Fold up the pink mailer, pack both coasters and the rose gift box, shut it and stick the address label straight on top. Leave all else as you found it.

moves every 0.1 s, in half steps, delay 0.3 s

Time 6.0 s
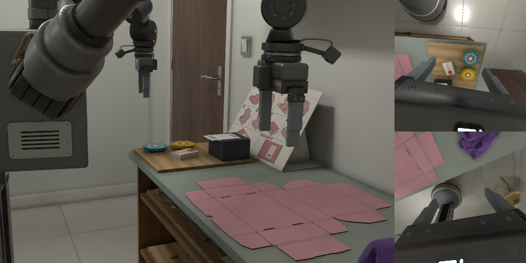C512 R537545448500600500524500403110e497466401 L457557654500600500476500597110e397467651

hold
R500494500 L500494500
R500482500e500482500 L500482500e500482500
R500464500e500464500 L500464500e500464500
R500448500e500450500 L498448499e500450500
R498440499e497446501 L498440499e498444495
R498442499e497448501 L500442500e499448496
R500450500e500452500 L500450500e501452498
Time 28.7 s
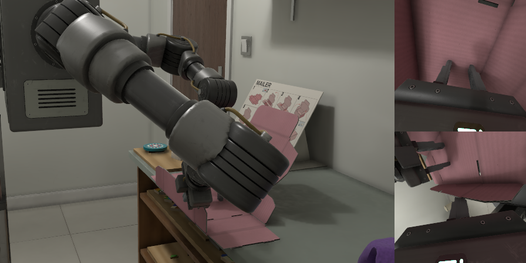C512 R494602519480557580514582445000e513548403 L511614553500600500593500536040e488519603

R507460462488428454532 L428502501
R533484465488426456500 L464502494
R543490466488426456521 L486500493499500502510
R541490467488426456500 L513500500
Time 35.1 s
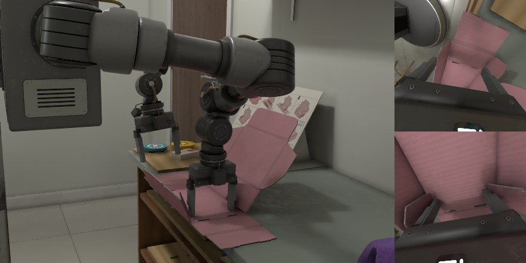C512 R513614531500600500591500540100e538518483 L473594587520597484584491553106e450507655

hold
hold
hold
L505502504
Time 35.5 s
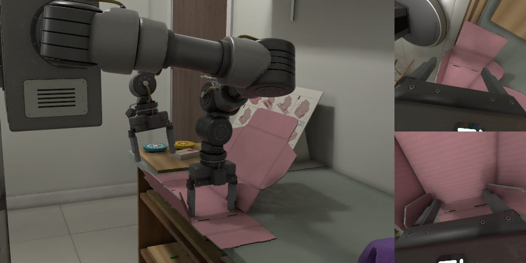C512 R513614531500600500591500540100e538518483 L473594587520597484584491553106e449508655

hold
hold
hold
L503530499
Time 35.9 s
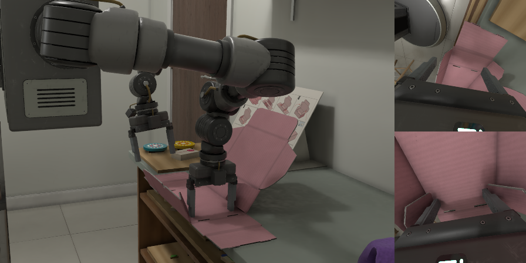C512 R513614531500600500591500540100e538518483 L473594588520597484584491553106e448508656

L501560496501500498500
L500582494e496570492
L506574496499498496500e491560495
L535542508495490496500e485532501
L566508518490480499500
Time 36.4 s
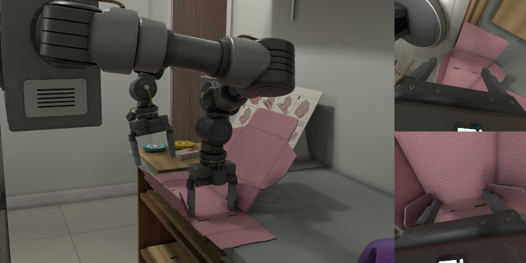C512 R513614531500600500591500540100e538518483 L473603587520597485584491553106e448516655

L581484517487476502500
L572484506489474502503
L556492485496474501500
L542498470501472498504
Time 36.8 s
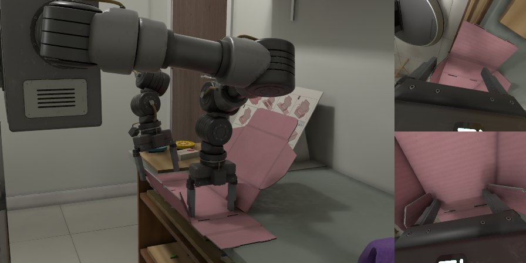C512 R513614531500600500591500540100e538518483 L480607589523596483580492560106e446519656

L527502465499474502500
L517502474492476506500
L514506515485488512500
L513510560482502517500
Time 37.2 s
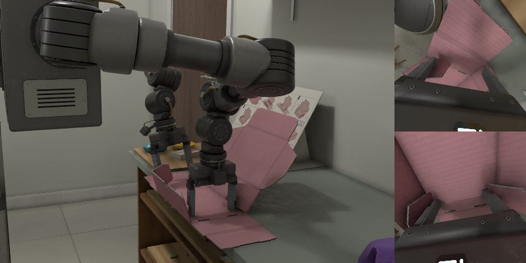C512 R513614531500600500591500540100e538518483 L490606586525595484568494573110e453519651

L520514589483518513500e439486542
L529512588485532506500
L544510564488542498500
L552506535487546495500
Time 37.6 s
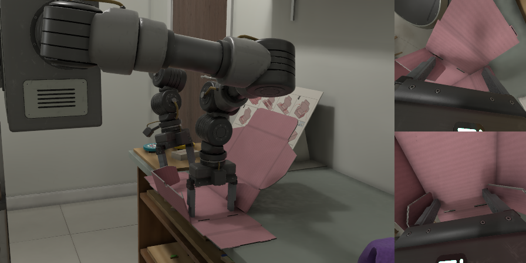C512 R513614531500600500591500540100e538518483 L492607590518596477564506576110e447518655

L530502504489546496500
L496498486494542498500
L453496469502538494500
L430496459508534488490
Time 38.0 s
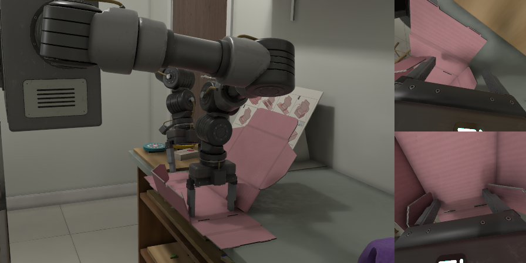C512 R513614531500600500591500540100e538518483 L500608601511593465582512556110e447517656

L429500448520528486500
L451502441529522489474e546492471
L493494434539508497500e604478432
L529484434541494504478e638468395
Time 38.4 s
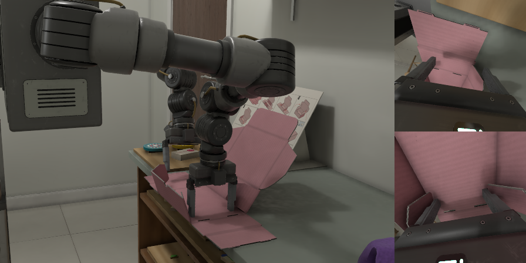C512 R513614531500600500591500540100e538518483 L489607594508594467594504533108e445516657

L544480435533486507500e632470380
L541486436526484511506e609476387
L531498441517486512500e584486396
L523512445513488513519e565502408
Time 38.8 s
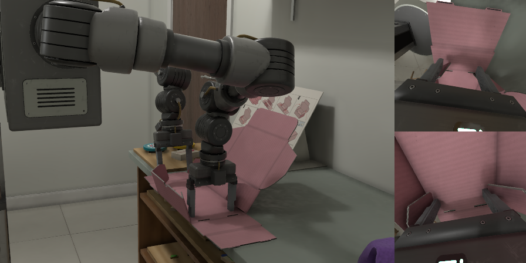C512 R513614531500600500591500540100e538518483 L490606583508599487595496532072e466512641

L517524455508492509500
L514532467503496503510
L508540477
L505544485
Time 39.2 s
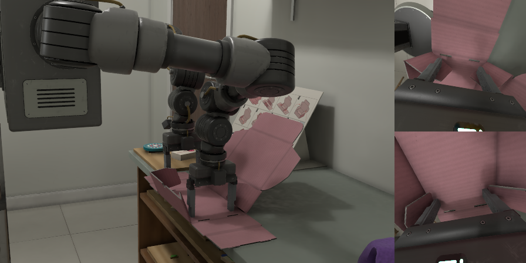C512 R513614531500600500591500540100e538518483 L495605573501600499592499540091e479511624

L505542491
L503536497
L502524501
hold
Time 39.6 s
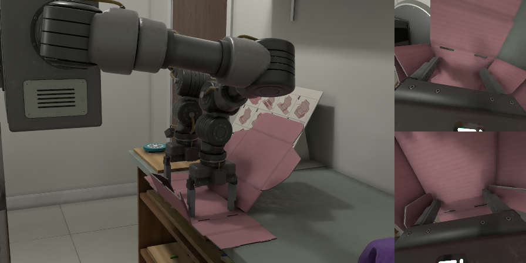C512 R513614531500600500591500540100e538518483 L496612568500600500591500540100e481517620

hold
R502502501500500500490
R503490499500500500490
R510486491500500500490
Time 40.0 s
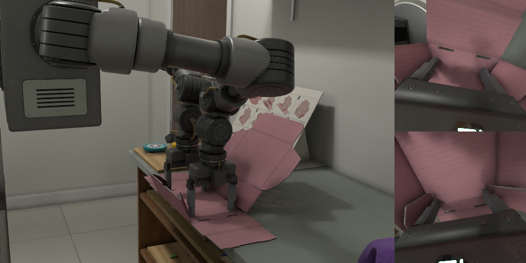C512 R513614531500600500591500540099e538518483 L496614568500600500591500540099e481518620

R517486481500500500490
R522492465500500500490
R526494456500500500490
R527488446500500500461e516478442
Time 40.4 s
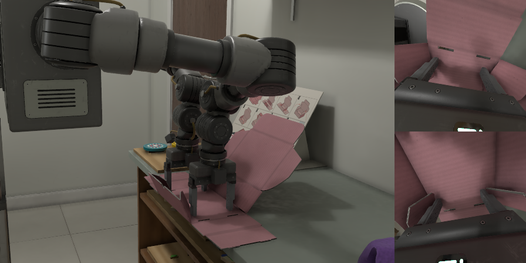C512 R514613529500600500591500540089e539517481 L496614568500600500591500540099e481518620

R530480445500500500480
R533464465499500502500
R535454491498500506512
R538444511497500508500
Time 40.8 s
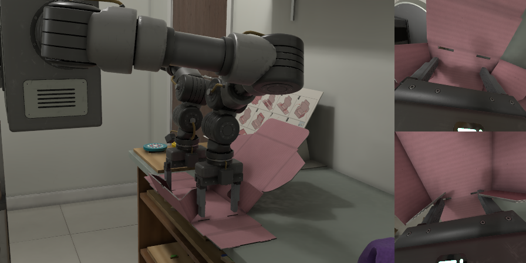C512 R519610520500600500591500540067e542513471 L496614568500600500591500540099e481518620

R537442517496500507525
R537442517496500507500e502446507
R533446520497500508517e497436516 L501516503500500500491
R517466531e494450530
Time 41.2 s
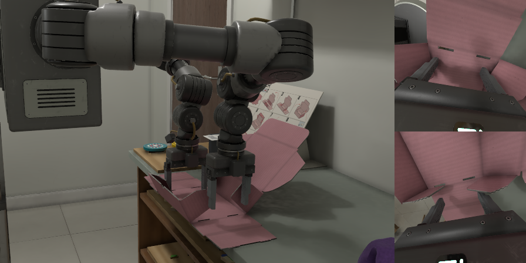C512 R524602519497600499591503540085e543506468 L496614568500600500591500540099e481518620

R490486541499500504500
R458500524496500507500
R437506493494500513500
R431510474493500514500
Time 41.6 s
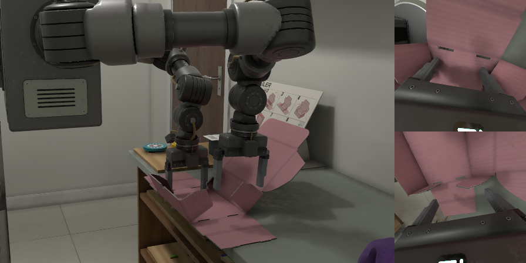C512 R528593523493600498591507540109e542497473 L497614568500600500591500540094e481518620

R442516472495500513475 L500516500502500501506
R473522486500500500500
R501526498504500489468 L500516500500500500500
R513522505505500485500
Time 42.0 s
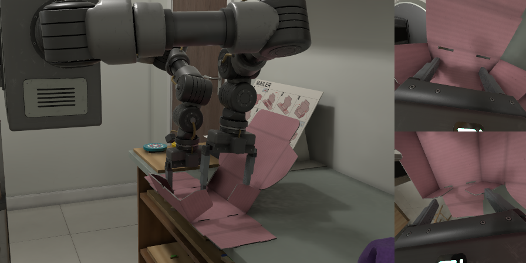C512 R517593523488599494591514540109e542499474 L497614568500600500591500540094e481518619

R509516503506500489475
R508516501505500491500
R510518501506500487483
R508520501
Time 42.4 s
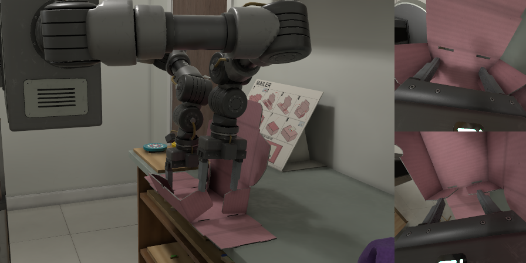C512 R516596522494600497591507540070e542501474 L497614568500600500591500540093e481518619

R504518501502500494491 L501514503500500500490
R502522501 L501504504
R502520501 L502492507
L500490517500500500490
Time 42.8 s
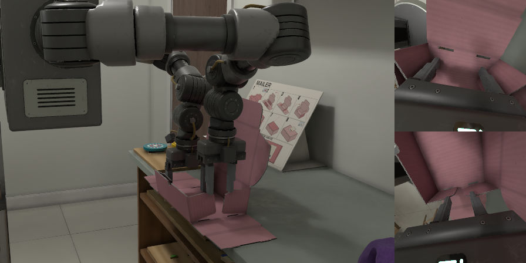C512 R517598522500600500592500540034e542502474 L496614568500600500591500540093e481518619

L497490527500500500490
L489494538500500500460
L484494547
L478488558
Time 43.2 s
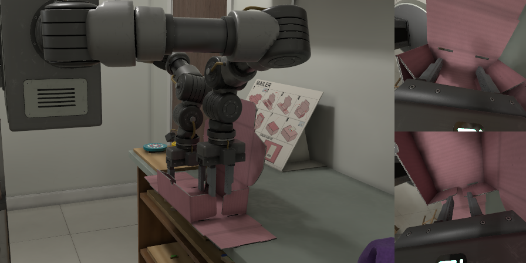C512 R517599523501600501592499540032e542503474 L496613569500600500592500540074e480517622

L474480563501504498500e463476559
L470472562503520491504e460468560
L478480539504522489500e474474540
hold
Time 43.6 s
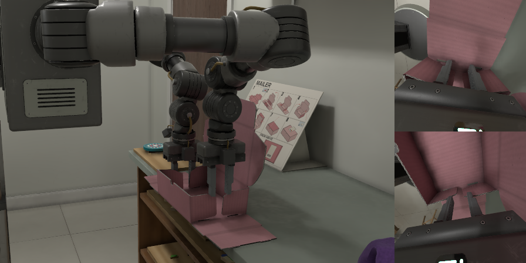C512 R517599523501600501592499540032e542503474 L492610580501600500592499540040e474514631

hold
hold
R504502499500500500500
L502500501500500500500
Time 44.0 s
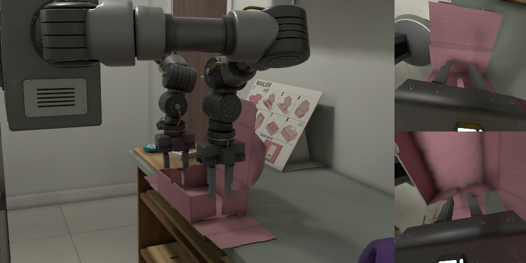C512 R517599523501600501592499540032e542503474 L489608585506600501595493531044e471511636

hold
hold
hold
R500514500499500502500 L477494530503528486503
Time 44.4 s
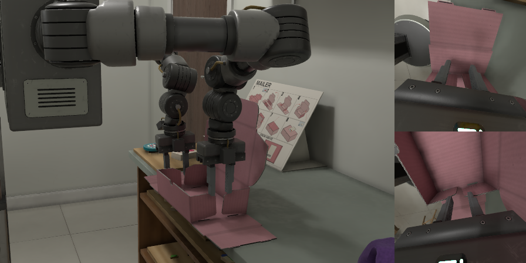C512 R518598523501600501592499540035e542502474 L489608585506600501595494531044e471511636

R498522499 L452488560508556471506
R498522499497500501500 L434488581511574462500
L435492577509576461503
L444504565507568467500
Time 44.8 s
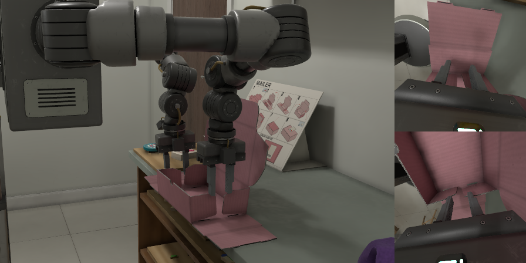C512 R518598523500600501592499540033e542503474 L487607588511599502597489521046e465510642

L452512553508558471500
R501518496499498502500 L457518545509552474504
R501518496 L461524540507550475500
L464530536507548475500
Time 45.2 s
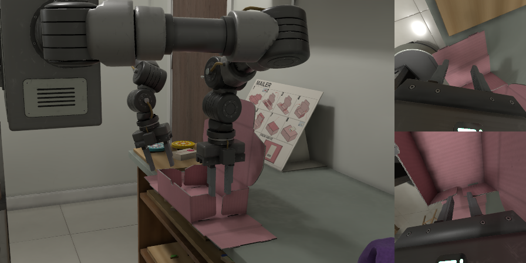C512 R517599523500600500592499540032e542503474 L475606601535594497591466476053e434518662

L465538534507548475500
L463546534506554470503
L458560536508566465500
L464574530507562467500e441512493
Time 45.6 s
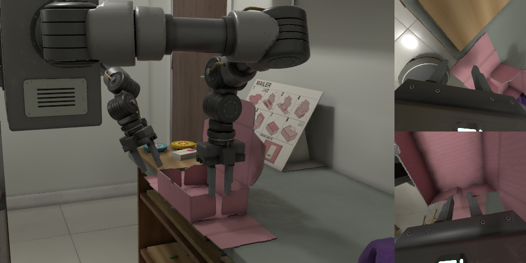C512 R517599523500600500592500540032e542503474 L467611609547588489572455447057e399524668

L490584511505538479500e503536491
L518576483501516490500
L537550460
L535502459
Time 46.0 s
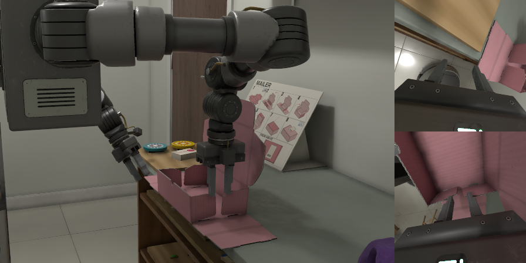C512 R517599523500600500592500540032e542503474 L459624615556578473536447423060e387527666

L521438476
L515390493502500501500
L523368493505500504500
L549378485509500505500
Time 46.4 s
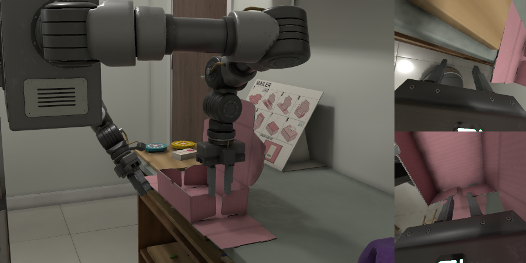C512 R517599523500600501591500540032e542503474 L464629609557577472534447422060e393532665

L582400477509500505500e581462511
L605426472509500503500e621474505
L613446478508498503500e632478497
L603456476509496499500e625480488
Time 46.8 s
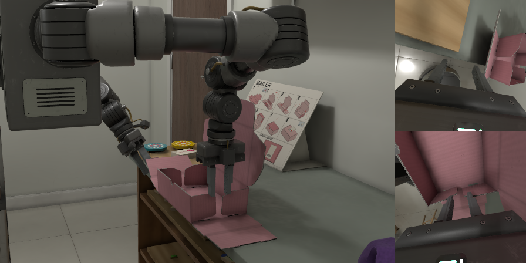C512 R517599523500600501591500540032e542503474 L469606607556579475535450421060e395522668

L579460466512494496500
L555464449515494493500
L541466436520492492500
L530474443518494491500
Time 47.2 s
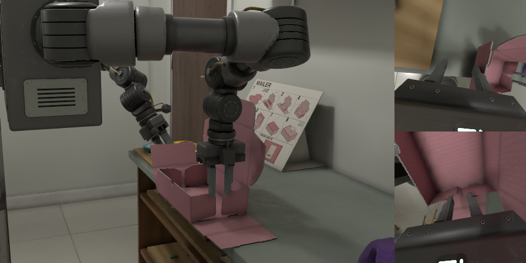C512 R517599523500600500591500540032e542503474 L488596603556580480536455419060e418518667

L519484462513496494500
L509496486
hold
hold
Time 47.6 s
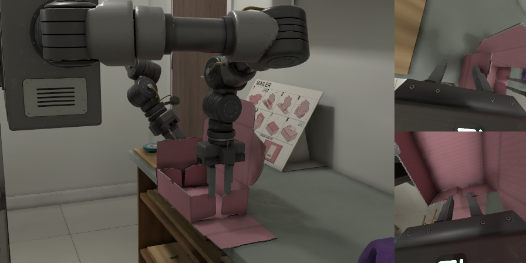C512 R517599523500600501591500540031e542503474 L495590593561579491537462415060e441515659

hold
hold
L503500497
L504500495
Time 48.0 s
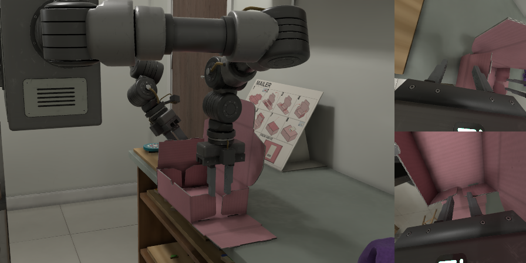C512 R517599523500600500591500540032e542503474 L496589592561579493538463415060e442515658

hold
hold
hold
L513498475
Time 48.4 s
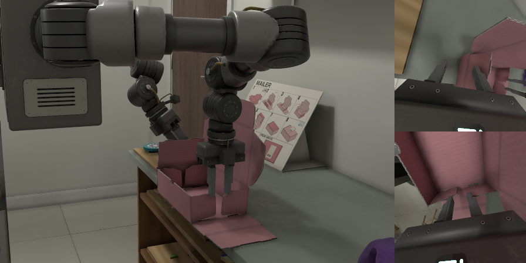C512 R517599523500600500591500540032e542503474 L496589591561579493538463415060e443514658

L524498453
L532506437
L528516442500500500496
L524528449e559518451
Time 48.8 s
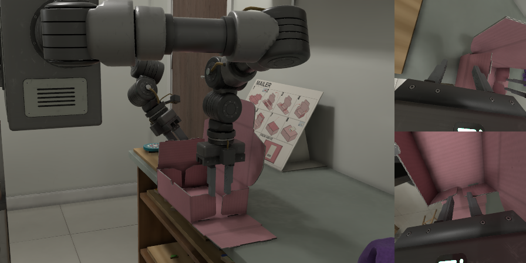C512 R517599523500600500591500541032e542503474 L497589589561579493538463415060e450513654

L521536457501500503497e552524452
L516542465510502508500e569508429
L513542475520502511494e589486400
L507542486531502515500e604468371
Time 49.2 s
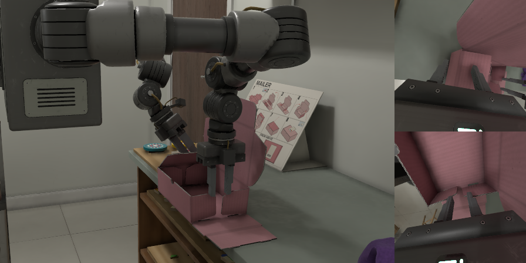C512 R517599523500600500591500540032e542503474 L501592579562578493538463415053e462515644

L503540497537500517497e600458350
L504544499542500519500e593460333
L504548499542500519496e570472332
L502536507542500519500e548484354
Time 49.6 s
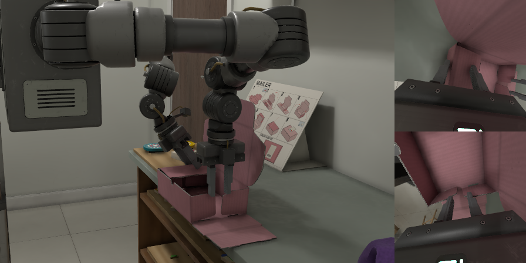C512 R517599523500600501591500540032e542503474 L503599576556583504539477411046e480510623

L498526512538500517489e531490379
L497512514525500513500
L499506510513500506490
L499504510503500503490
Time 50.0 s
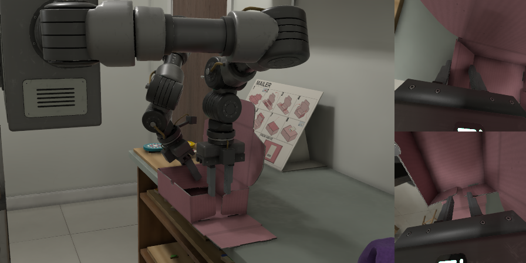C512 R517599523500600501591500540032e542503474 L502605576546584527540507409038e491505596

L498502512500500500490
L497502514498500499490
L497502516494498498490
L498502512487498495490
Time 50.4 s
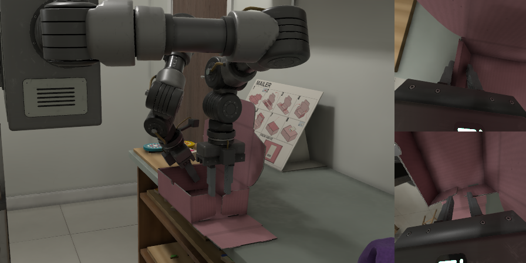C512 R517599523500600501591500540032e542503474 L502606578544584533540514409028e491505593

L500504506479498493490
L502504505485500495490
L502504505494500498492
L502504505502500501493
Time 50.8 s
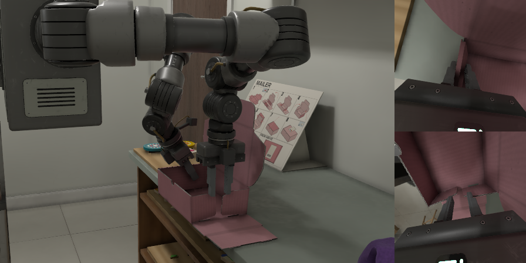C512 R517599523500600501591500541032e542503474 L501606579548585524540503408017e489505601

L501504504502500501494
L501504504502500501494
hold
hold
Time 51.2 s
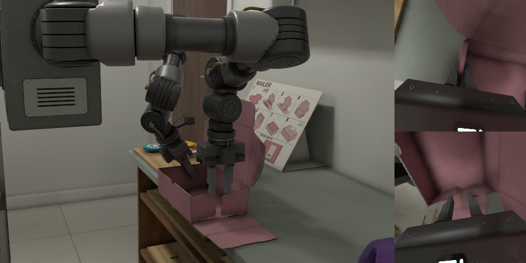C512 R517599523500600501591500541032e542503474 L501606579549585520540499408012e488505605

hold
hold
hold
hold
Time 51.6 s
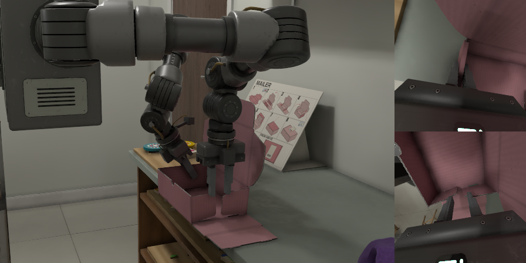C512 R517599523500600501591500541032e542503474 L501606579549585520540499408011e488505605

L503518503501500503507
L503530503
L501542503
L501544503501500503507
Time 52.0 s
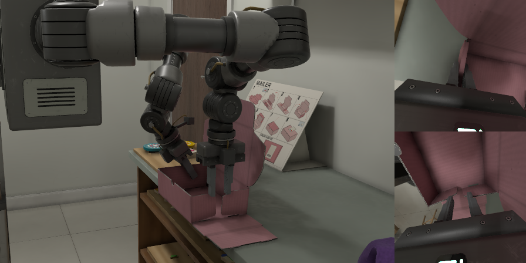C512 R517599523500600501591500541032e542503474 L501606579549585521540499408010e488505605

L501540503
L503536503
L503532503
L505530504
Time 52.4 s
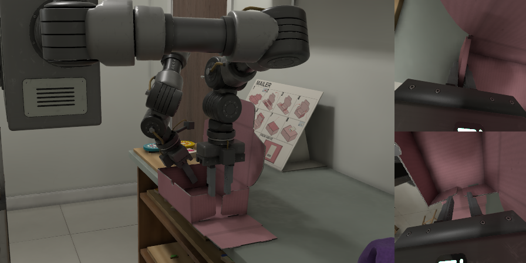C512 R517599523500600501591500541032e542503474 L501610579548585521540500408011e487509607

hold
hold
L504512506507500498505
L500500506509500503500
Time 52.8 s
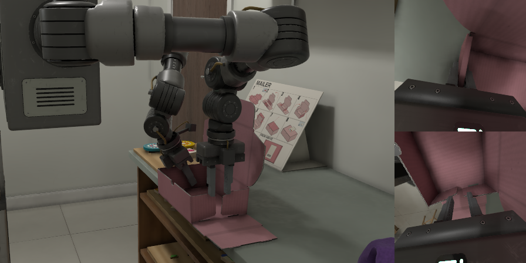C512 R517599523500600501591500541032e542503474 L501611579545587519540500408011e487509609

L500498506511500504500
L502500507e511494468
L504510506508500496500
L506520506505500491500
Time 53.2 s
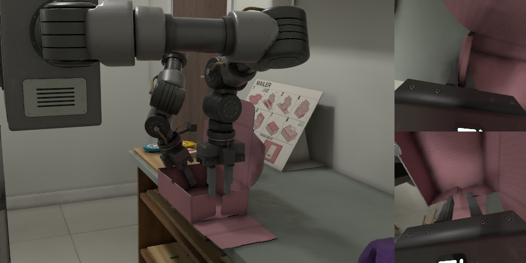C512 R517599523500600501591500541032e542503474 L500611579543588520540502408010e487508607

L506526506506498489500
L506534506506500489500
L506534508
L506534508
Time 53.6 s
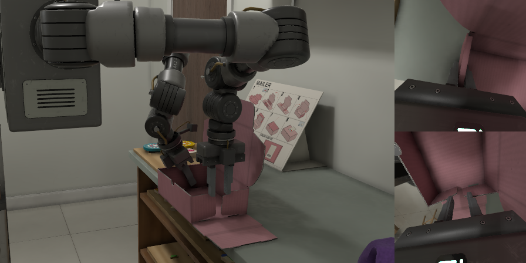C512 R517599523500600501591500541031e542503474 L500611579543587522540503408010e488508606

hold
hold
hold
R503490497 L504516506504500495504
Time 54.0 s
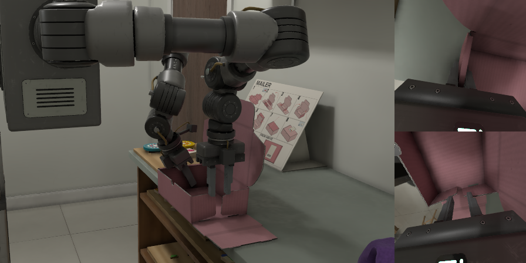C512 R517599523500600501591499541032e542503474 L500611579543588521540502409010e487508607

R503466491498496499508 L504502501501500498500
R508462458506474489500 L504498501501500498500
R512474422514450477508 L502498501503500499500
R510502396519434470500
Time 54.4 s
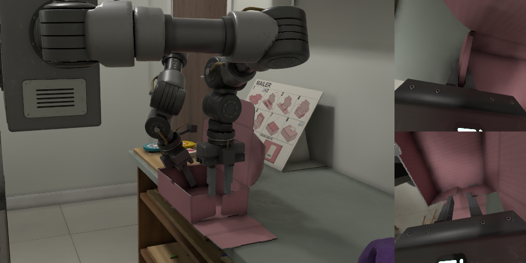C512 R517598523500600500591500541036e542501474 L500611579542588520540501409010e487508608

R509524395519430469504
R507542405519434470500e492564345
R504550421518438472500e473582326
R501552430517446476504e448586313
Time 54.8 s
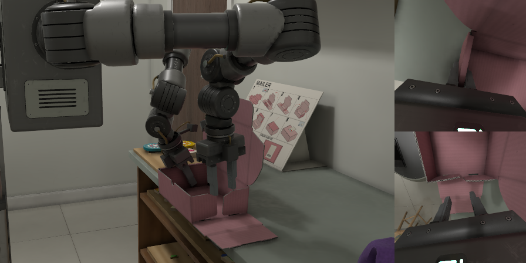C512 R519594509512599511573483566048e544502454 L500611579543588520541501409010e487508607

R498548438514450477500
R499546441514454477500
R502544444514454477504
R505546442514454477500
